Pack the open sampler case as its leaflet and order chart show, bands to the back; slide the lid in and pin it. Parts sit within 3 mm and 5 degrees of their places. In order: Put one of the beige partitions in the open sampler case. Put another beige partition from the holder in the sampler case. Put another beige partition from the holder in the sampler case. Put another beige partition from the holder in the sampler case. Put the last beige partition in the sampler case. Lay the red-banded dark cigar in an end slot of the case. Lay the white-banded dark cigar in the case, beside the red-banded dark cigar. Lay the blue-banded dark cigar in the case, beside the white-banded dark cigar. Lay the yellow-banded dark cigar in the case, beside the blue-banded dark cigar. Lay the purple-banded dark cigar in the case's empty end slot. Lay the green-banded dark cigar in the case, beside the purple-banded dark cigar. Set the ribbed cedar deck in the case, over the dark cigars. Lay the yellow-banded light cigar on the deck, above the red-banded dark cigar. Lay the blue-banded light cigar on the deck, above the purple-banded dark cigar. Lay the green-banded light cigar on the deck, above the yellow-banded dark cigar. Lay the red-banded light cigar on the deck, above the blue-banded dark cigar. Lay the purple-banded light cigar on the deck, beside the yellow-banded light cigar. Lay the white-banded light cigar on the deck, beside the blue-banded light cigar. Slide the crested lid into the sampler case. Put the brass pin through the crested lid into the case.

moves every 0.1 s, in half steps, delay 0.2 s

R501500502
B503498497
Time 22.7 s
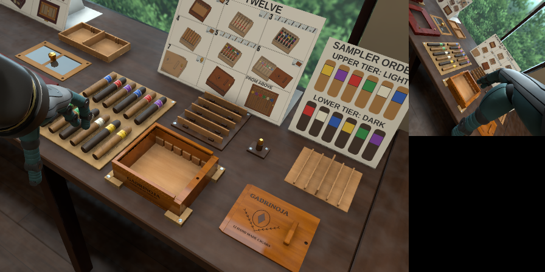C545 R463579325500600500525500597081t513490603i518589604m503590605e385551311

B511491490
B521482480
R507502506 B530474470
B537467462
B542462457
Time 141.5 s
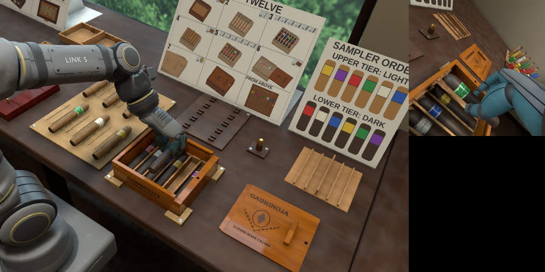C545 R495639379501600500585499447007t512526604i513555605m505538553e424569332

R507500498
hold
hold
R501520502500502500500
R499542504
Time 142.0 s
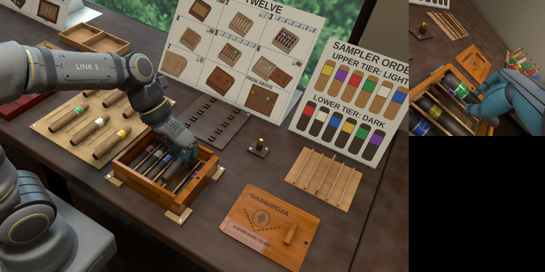C545 R500640375501600500585499447007t512526604i513555605m505538553e425569333

R499552504498502499500
R499550502
R499542502
R500534500t501507498i501493498
Rt500502499i500497499
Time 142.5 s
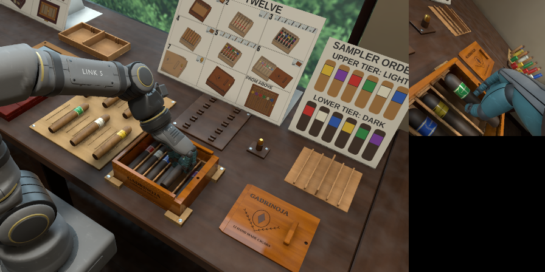C545 R500647376502600499584498446007t512526604i513555605m505538553e427569335

R502510501t500499500i500501500
Rt500499500i500501500
R502500501500498500500t500499500i500502500
Rt500498500i500502500
Rt500498500i500502500
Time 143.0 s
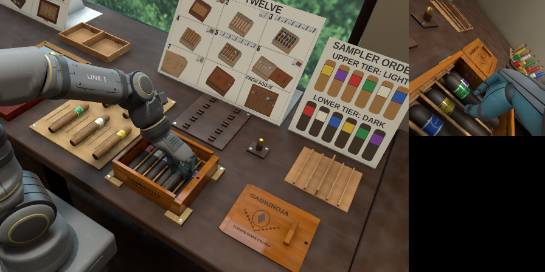C545 R500652376502600499584498446010t512525604i512556605m505538553e429568337

Rt500497500m500499502
Rt500497500m500499505
Rm500499506
Rt501498500m500500505
R499502502m500500504
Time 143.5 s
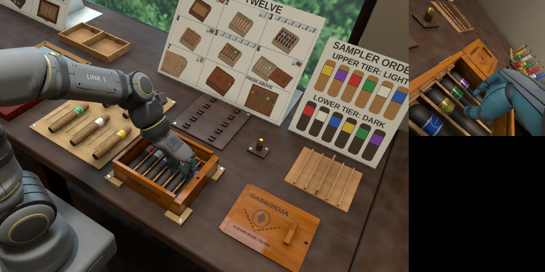C545 R500652376502600499585498447014t512522604i512559605m505537555e429568337

Rm500500502
Rm500500502
hold
hold
R502496501
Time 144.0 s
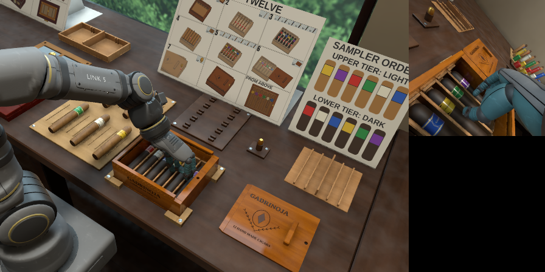C545 R500652376502600499585498447015t513520604i513559605m505536561e429568337

R504476501502500501500
R510454501504500499500m500500501
R533438501512500493500
R559434505520500489500
R584438506527500485500
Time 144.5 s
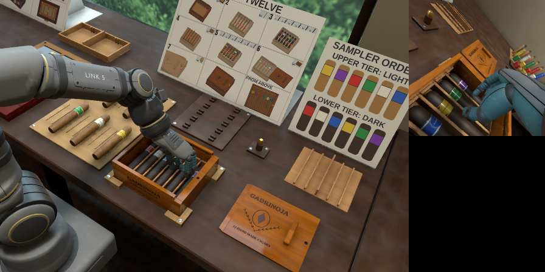C545 R500649376502600500585498447015t513520604i513559605m505536562e428569336

R594444507528500483500
R590456506527500485500
R577470506523500486500
R551482505
R529492502
